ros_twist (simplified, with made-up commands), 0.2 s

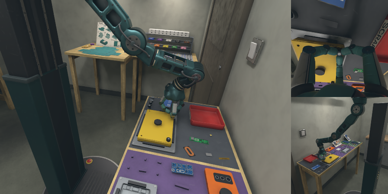R 477 95 871, 1 0 -100, 94 -33 1, 11, tips 0 -14 136, 12 7 136, -11 6 136. Base. Camera 463 -559 1305, -16 86 -48, 98 21 6

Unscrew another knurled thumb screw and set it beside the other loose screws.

twist: {linear: {x: 0.001, y: -0.002, z: 0.000}, angular: {x: 0.00, y: 0.01, z: 2.07}}
gripper: {position: 0.000}
thumb: {thumb_x: 0.000, thumb_y: 0.000, thumb_z: 0.000}
index: {index_x: 0.000, index_y: 0.000, index_z: 0.000}
middle: {middle_x: 0.000, middle_y: 0.000, middle_z: 0.000}
cmd_vel: {linear: {x: 0.000, y: 0.000}, angular: {z: 0.00}}
